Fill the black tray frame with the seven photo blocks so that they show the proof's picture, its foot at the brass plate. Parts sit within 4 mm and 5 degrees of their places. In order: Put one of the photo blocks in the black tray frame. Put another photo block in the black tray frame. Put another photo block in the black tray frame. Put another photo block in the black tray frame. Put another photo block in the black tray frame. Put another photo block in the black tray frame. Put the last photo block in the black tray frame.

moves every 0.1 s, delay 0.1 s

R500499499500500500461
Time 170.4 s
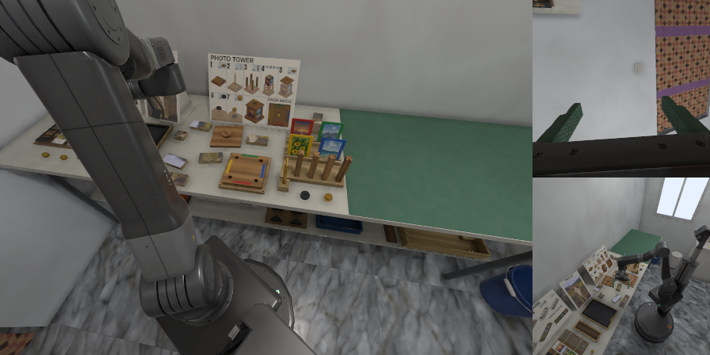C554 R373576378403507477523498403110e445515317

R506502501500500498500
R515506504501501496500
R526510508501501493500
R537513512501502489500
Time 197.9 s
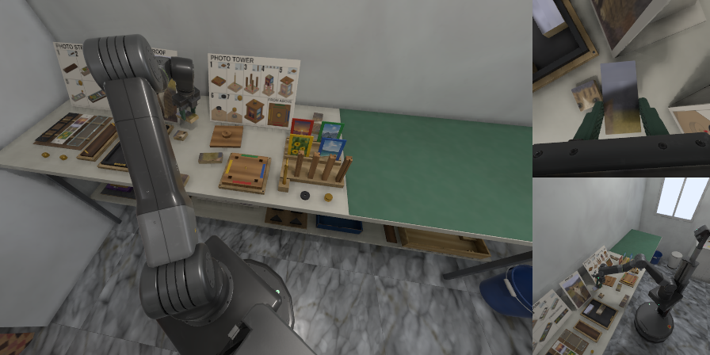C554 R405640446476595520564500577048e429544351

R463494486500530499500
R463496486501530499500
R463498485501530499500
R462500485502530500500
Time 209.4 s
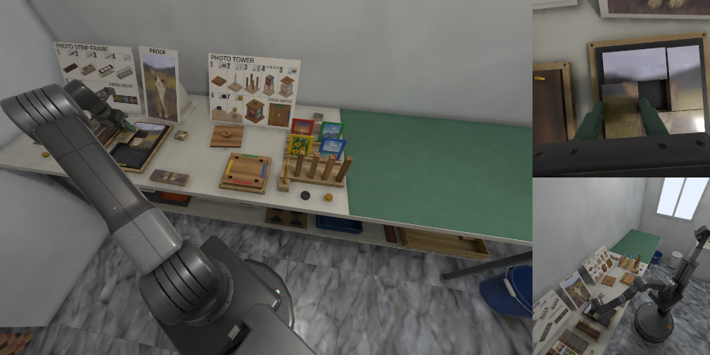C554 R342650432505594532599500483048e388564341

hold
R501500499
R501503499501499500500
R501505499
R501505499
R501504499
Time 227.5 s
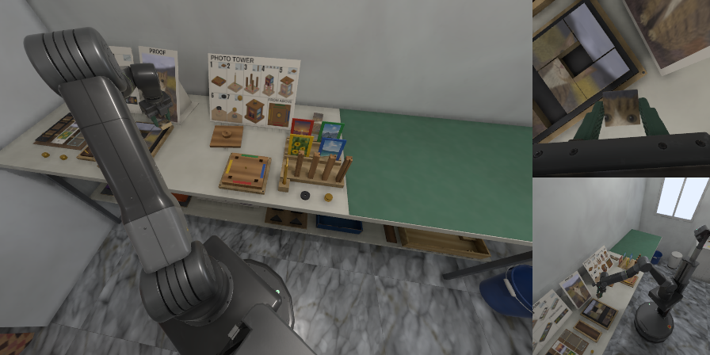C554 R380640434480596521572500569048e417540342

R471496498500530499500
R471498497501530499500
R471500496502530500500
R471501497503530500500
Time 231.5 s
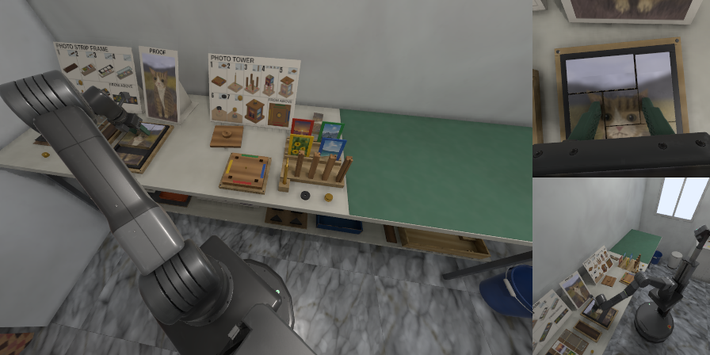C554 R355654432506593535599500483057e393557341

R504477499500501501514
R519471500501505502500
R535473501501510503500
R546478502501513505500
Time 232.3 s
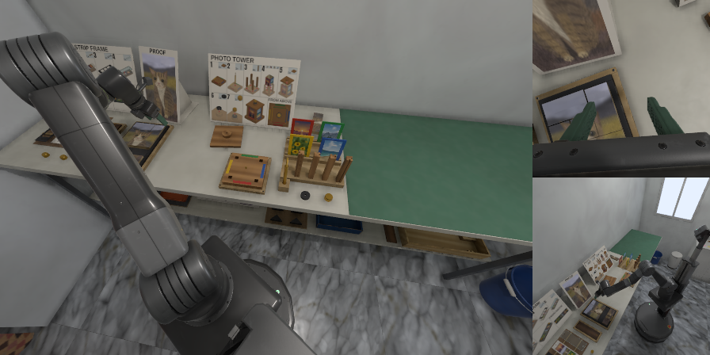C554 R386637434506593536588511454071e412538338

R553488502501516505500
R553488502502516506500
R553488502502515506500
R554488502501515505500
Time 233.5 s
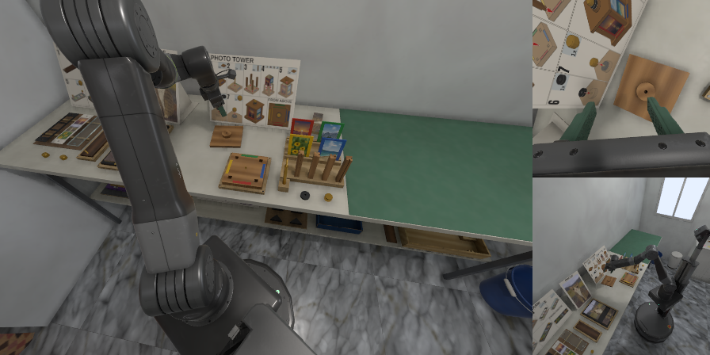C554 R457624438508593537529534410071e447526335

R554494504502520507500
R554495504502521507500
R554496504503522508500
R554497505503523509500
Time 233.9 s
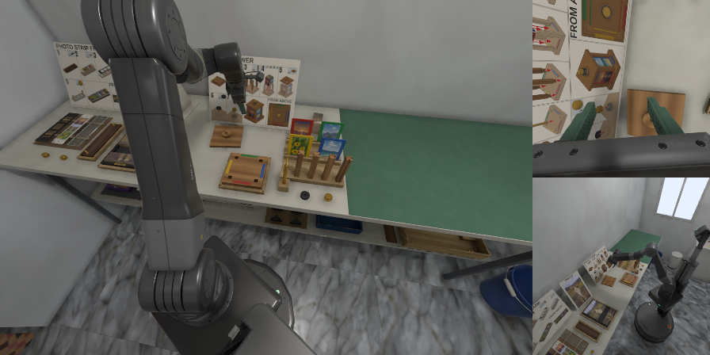C554 R481622441508592538494538408071e457527337

R554499505503524509500
R554501505503525509500
R554502506503526510500
R553504506503527511500
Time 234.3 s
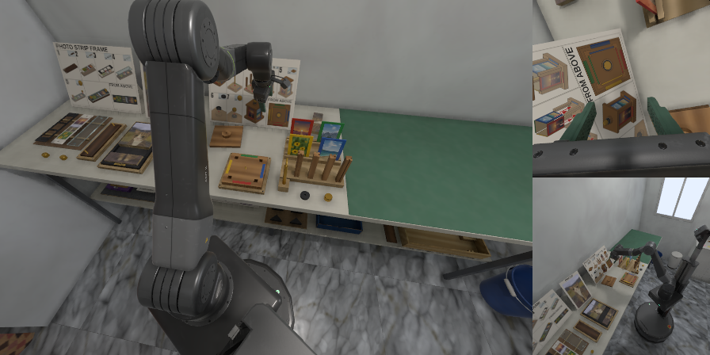C554 R506622443509592538454538419071e468532342

R553505507504528511500
R552507507504529511500
R551508507504529511500
R549510507504529511500
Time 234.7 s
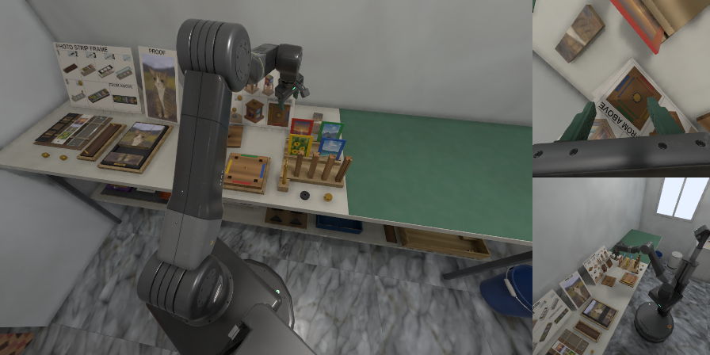C554 R529626447509592539419530450071e480541348

R547511507504529512500
R544512507504529512500
R542513507504529512500
R539513507504528511500
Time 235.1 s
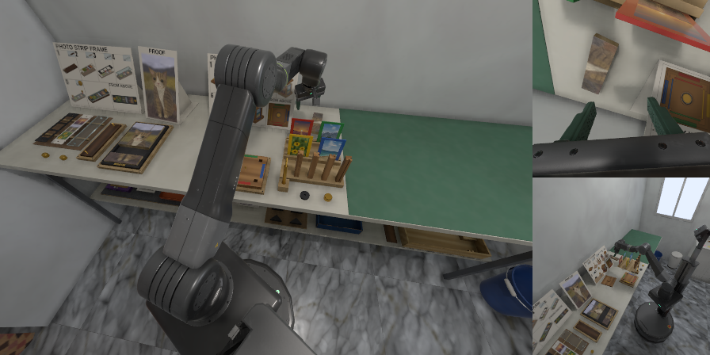C554 R549632450510591540401514493071e491553353

R535513507504526510500
R526510505503520508500
R516507503502513505500
R507502501501507502500
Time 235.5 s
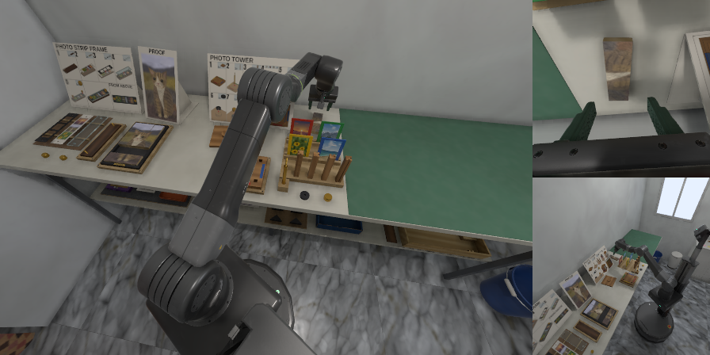C554 R561637453511591540403501524071e498564357

hold
R499499499
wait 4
R498499500
hold
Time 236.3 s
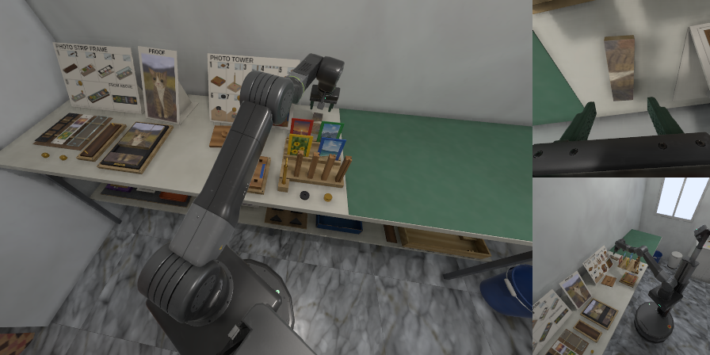C554 R562637453511591540403500526071e499564357

hold
hold
R500509501501500500500
R500520504502501500500
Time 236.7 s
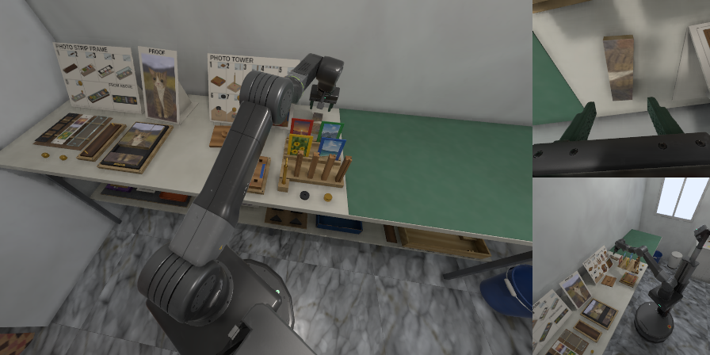C554 R561637453511591540403500526071e499565358

R501528506
R501530507502501500500
R501528506
R500522504501501499500
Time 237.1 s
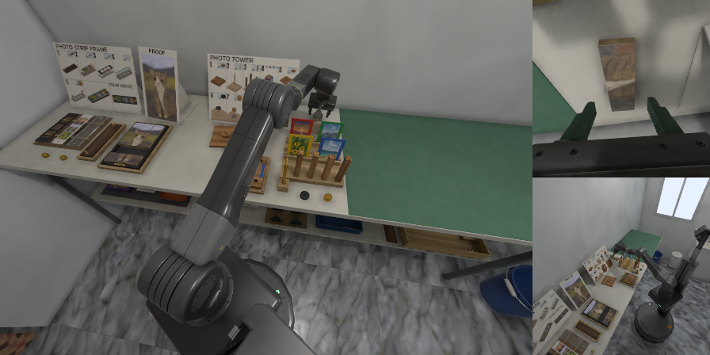C554 R562650456511590542404499527071e500573361

R500517503
R500515502
R500508501
R500502500
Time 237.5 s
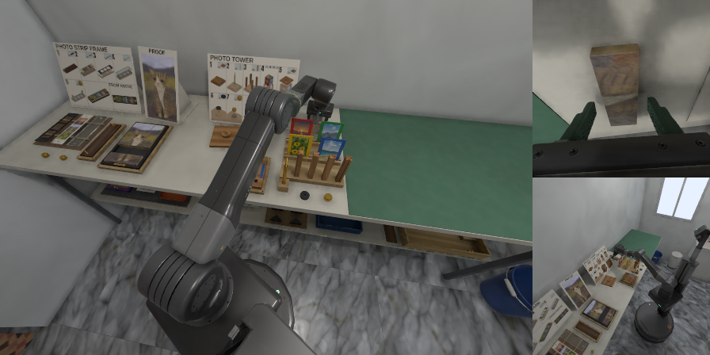C554 R562658458512590543404500528071e500577362

hold
hold
R499499499500500500469
hold
hold
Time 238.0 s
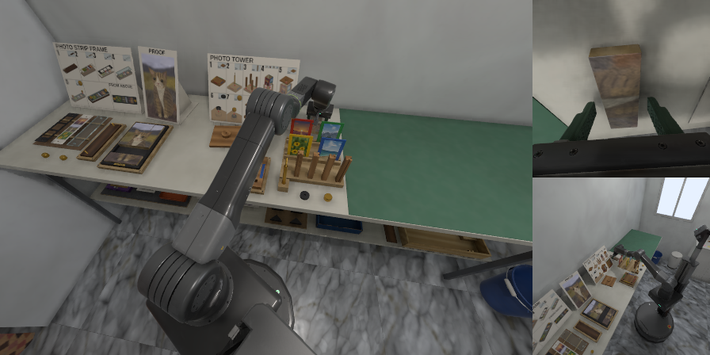C554 R563658458512590543404500528071e500577363

hold
hold
hold
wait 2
R499488497
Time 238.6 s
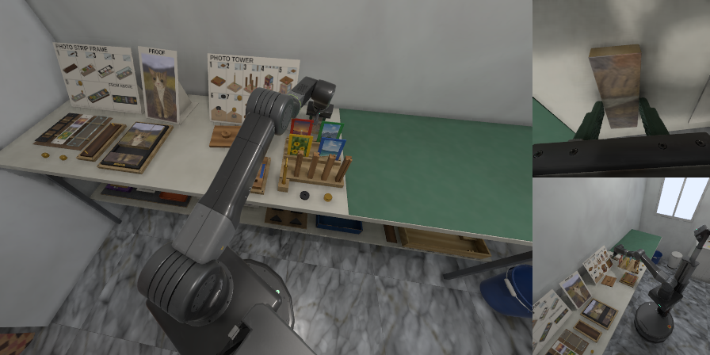C554 R562658458512590543404500528048e500577363

R498476496
R496461494
R495452493500499500500
R495446492
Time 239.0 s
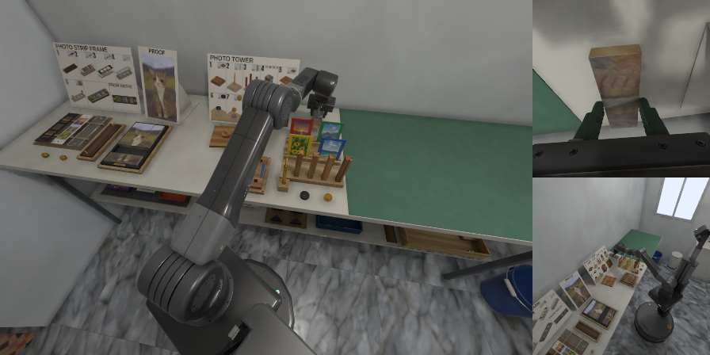C554 R561643456512589543404500527048e498567359

R496446492500499499500
R495445492500498499500
R491447491499497499500
R477457487498495499500
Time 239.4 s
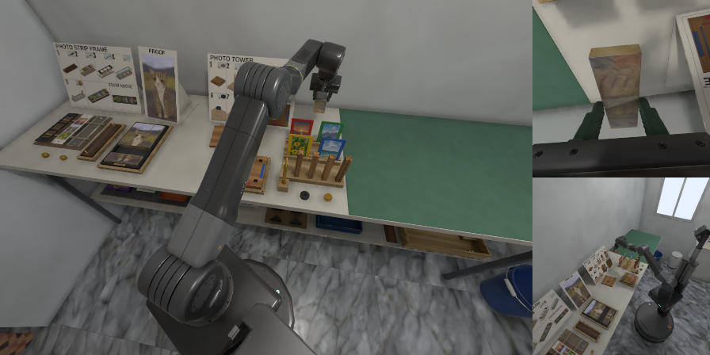C554 R559619453512590543403502525048e495556354

R462469483498491499500
R453482480498488498500
R449494478497487498500
R448500479496487498500
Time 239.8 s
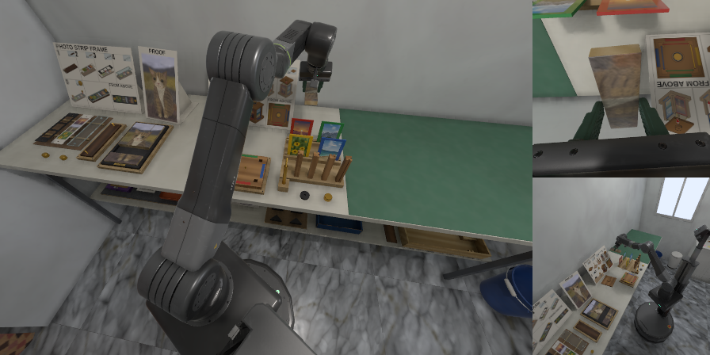C554 R540611445508591541400505508048e485539344

R447500479497487499500
R447499479497486499500
R447499479497486499500
R447500480498487499500
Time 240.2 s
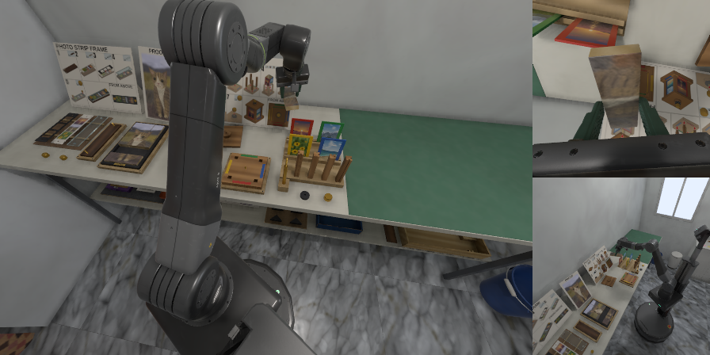C554 R516611436502592538401507487048e474528335

R447501480498487499500
R447501481498487499500
R447502482498487499500
R447503483498487500500
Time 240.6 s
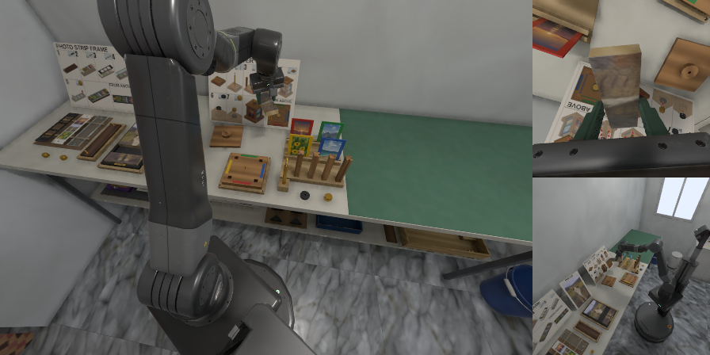C554 R493612428496593536406509467048e464521327

R446504483498487500500
R446505485498487500500
R446505486498487500500
R446506487498487500500
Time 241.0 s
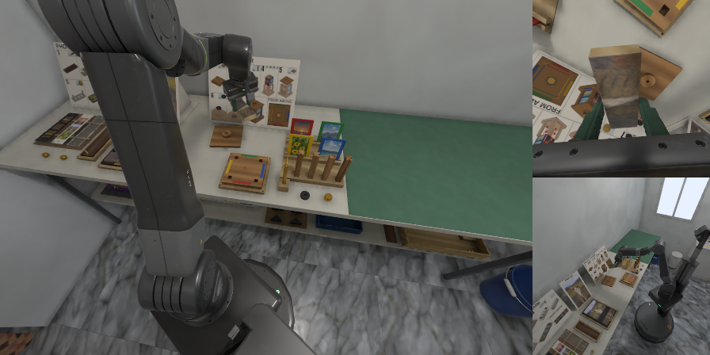C554 R469614422490594531414508449048e456518322

R446506488499488501500
R446508488499488501500
R446509488499488501500
R445508490499488501500
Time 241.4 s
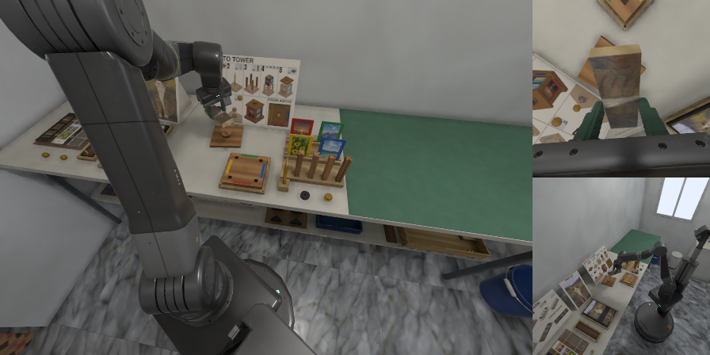C554 R445618417484595527425507434048e448517320

R445509491499488501500
R446510491499489502500
R446510492499489502500
R446510492499488502500
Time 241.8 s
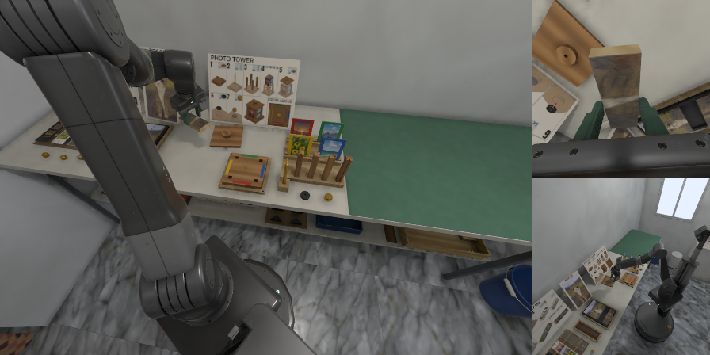C554 R421623414478595522438504422048e440518321

R446511492499489502500
R446511493499489502500
R446510494500489502500
R446511494500489503500
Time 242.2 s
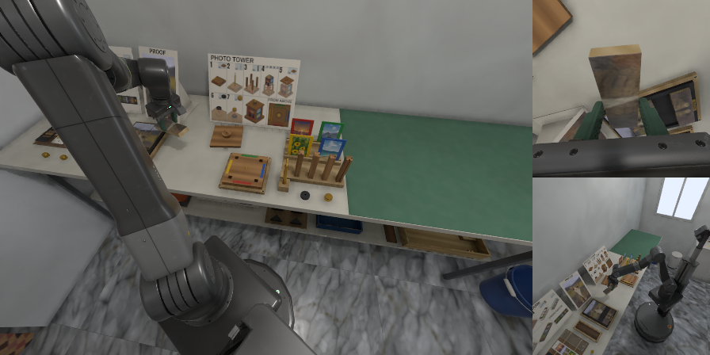C554 R396628411473595517453502412048e430522325

R446511493500489503500
R447511493500489503500
R447511493500490503500
R447512494500490503500
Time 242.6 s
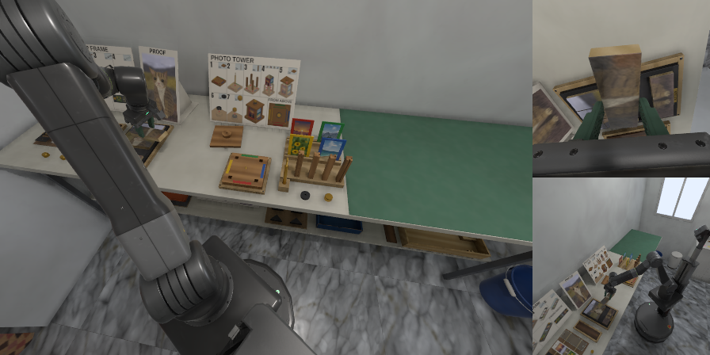C554 R372634409467594511468500405048e419528329

R447513494500489503500
R453518494501490503500
R461523495501492503500
R477523497
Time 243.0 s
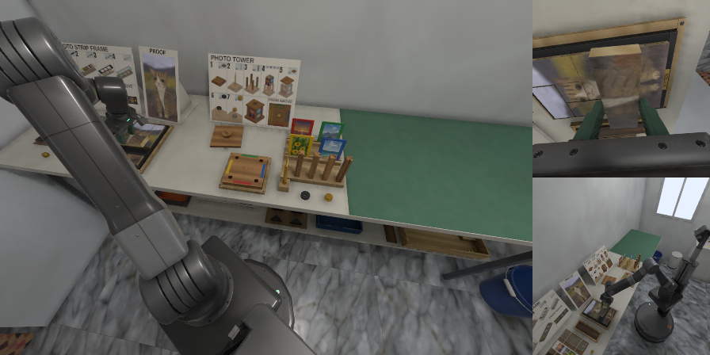C554 R351642407462592506482500402048e408537333

R491519499500498501500
R499510499
hold
hold
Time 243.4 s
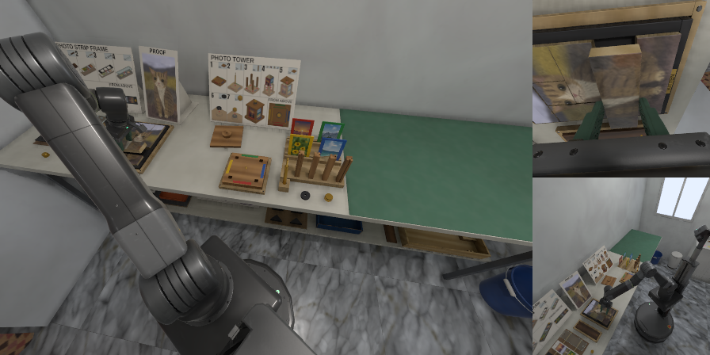C554 R349648407461592506484499401048e406540335

hold
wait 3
R502499499
hold
hold
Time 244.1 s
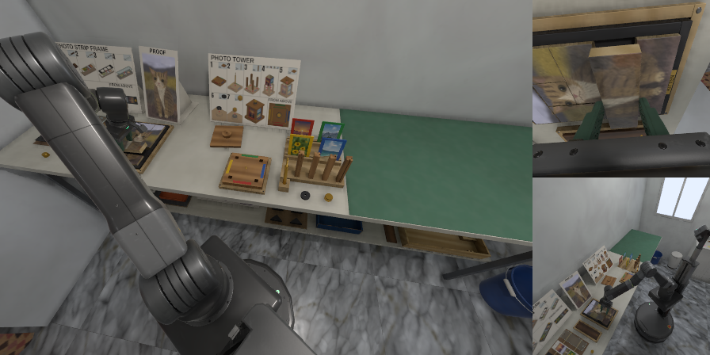C554 R349648407461592506484499401048e406540335

hold
R500501499501500500500
R499503500
R499504499
R500504499
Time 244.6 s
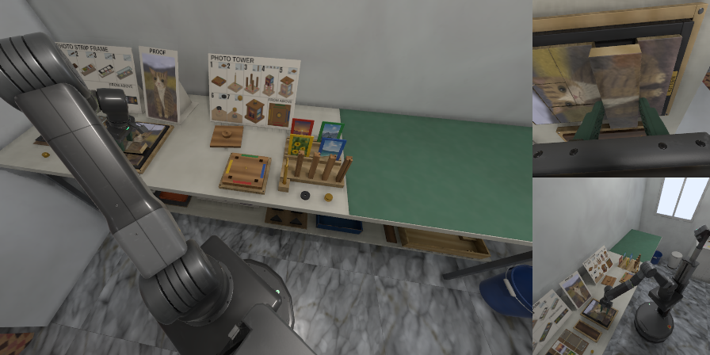C554 R349649407461592506484500401048e406540335

R501504499
R500504499
R499504499500501500500
R499505499
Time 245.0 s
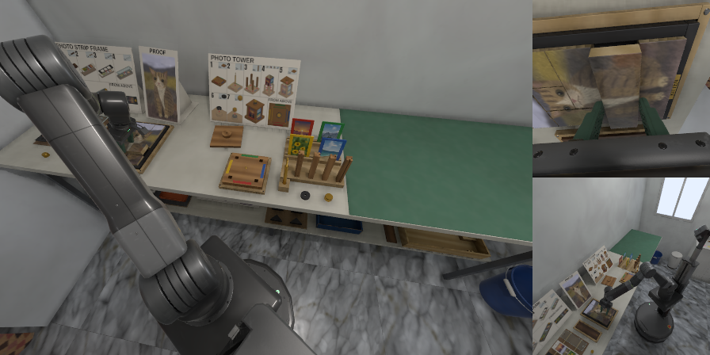C554 R349651407461592507484500401048e405541336

R501505499501500503500
R501504499501500506500
hold
R501499500
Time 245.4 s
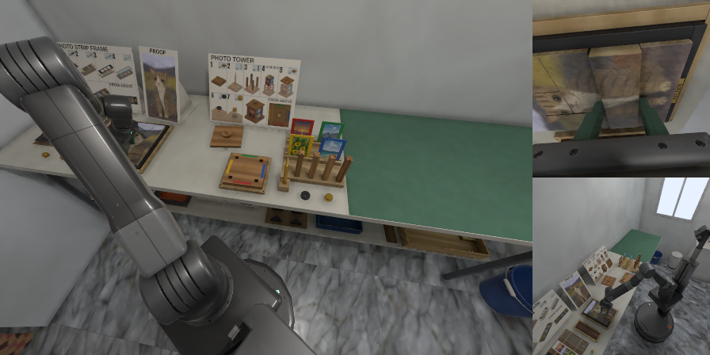C554 R349654407457590507483500401048e406542337

hold
hold
R500499499500500500510
R500499499500500500509
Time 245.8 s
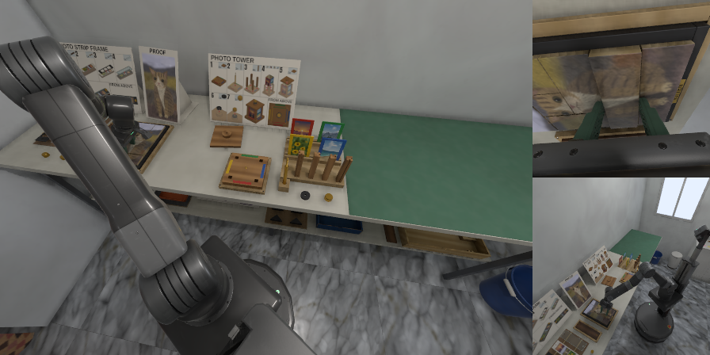C554 R349654407457590507483500401048e406542337

hold
hold
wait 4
R501491499
R501481498501500500540
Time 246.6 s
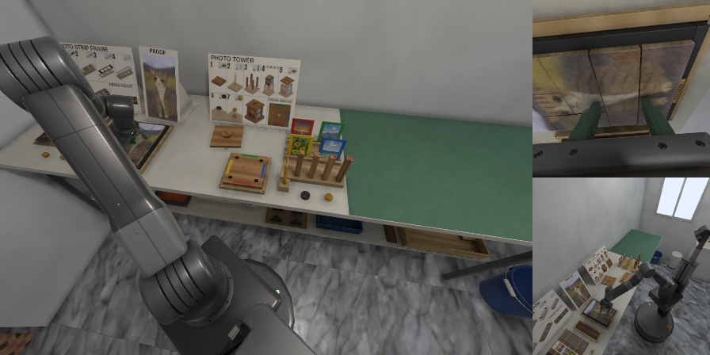C554 R349653407457590507483500401057e406541336

R501469496502500498540
R502462493503500495540
R503460488505502492540
R504460484507502489534
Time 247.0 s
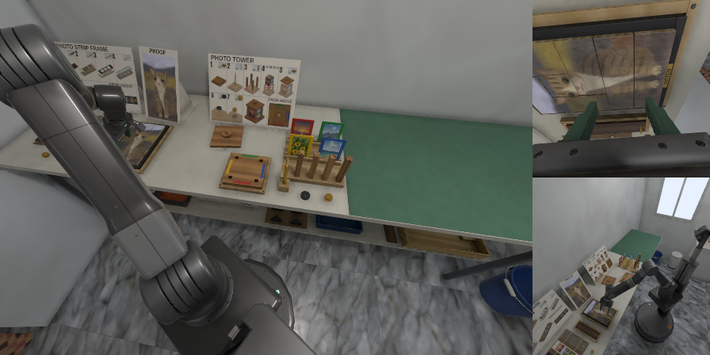C554 R350640405461592511483504402087e409533328

R504463484508502488500
R504469486508502489500
R504477489506502491500
R503485493504501494500
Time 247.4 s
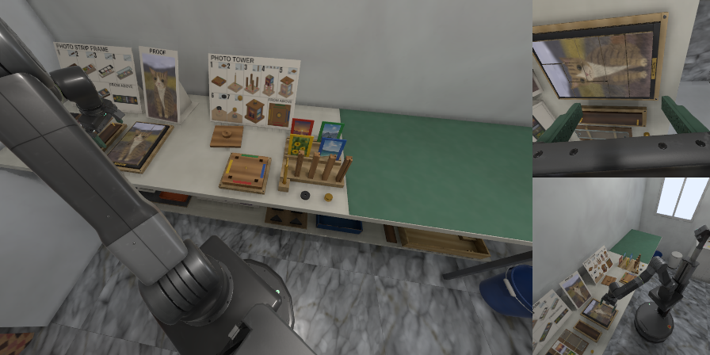C554 R351625399477595522481518403110e410525317

R501493497
R501497498
R501499499
hold
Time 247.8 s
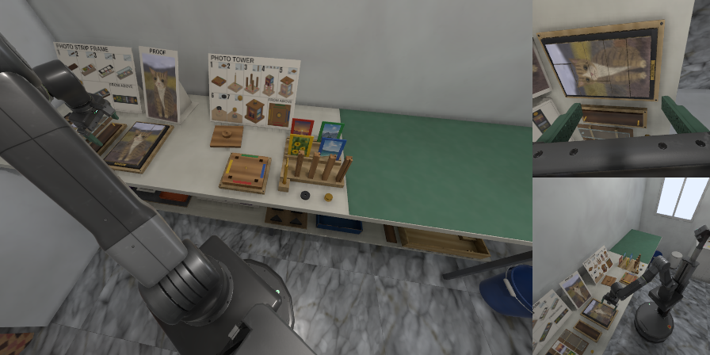C554 R352622398481595525482521404110e410525315

hold
hold
hold
hold
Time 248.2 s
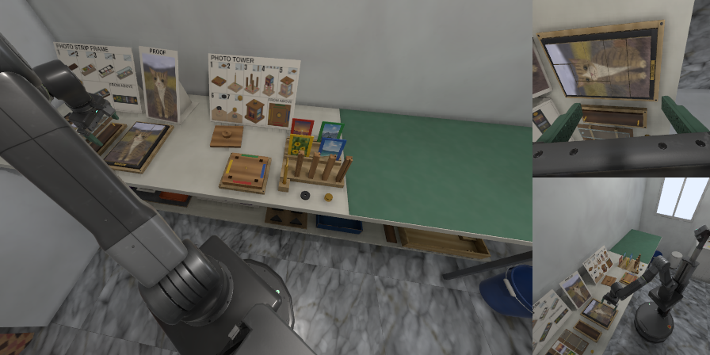C554 R352622398481595525481521404110e410525315

hold
hold
hold
hold
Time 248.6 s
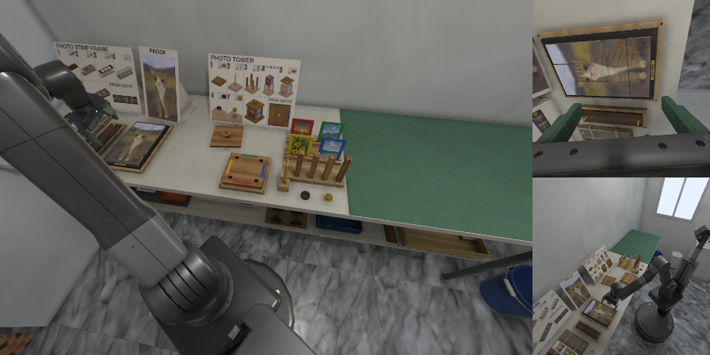C554 R352622398481595525481521404110e410525315

done
